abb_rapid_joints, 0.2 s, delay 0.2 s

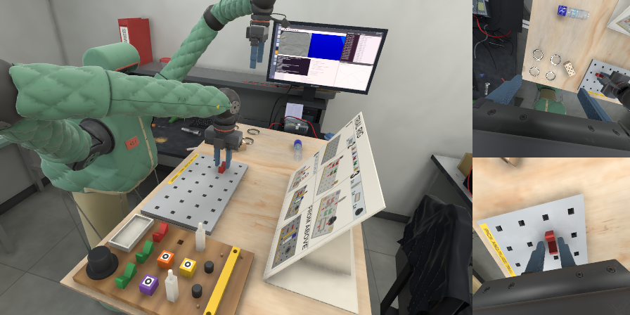R joints -34 138 51 121 126 -75 -27, 607 -177 1122, 0 0 -100, 100 -6 0, 26. L joints 151 31 -116 94 -40 98 -126, 633 111 1401, 0 0 -100, 0 -100 0, 110. Torso joints 553. Base. Camera 817 -861 1581, -20 83 -52, 96 27 6
T_ROB_R: MoveAbsJ [-33.9,137.8,50.6,120.8,125.7,-75.2,-27.1], vmax, fine, tool0;
T_ROB_R: g_MoveTo 26.2;
T_ROB_L: MoveAbsJ [151.0,31.5,-115.7,94.2,-40.2,98.3,-125.5], vmax, fine, tool0;
T_ROB_L: g_MoveTo 110.0;
Set_torso [553.1];
Set_base [0.0,0.0,0.0];

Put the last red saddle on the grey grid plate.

T_ROB_R: MoveAbsJ [-29.3,130.5,48.2,120.9,125.1,-81.1,-32.2], vmax, fine, tool0;
Set_base [0.0,-0.1,0.0];
